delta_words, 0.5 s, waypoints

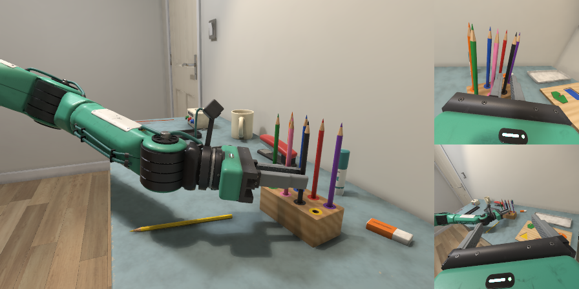R -46 -54 -6, 45 22 87, 88 7 -47, 110. L 125 177 385, 99 12 0, 0 0 -100, 18. Camera 1050, 0 30 95, 100 0 0

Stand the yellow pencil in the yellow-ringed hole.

R right 0 L left 86 up 16 near 2 tipaway 0
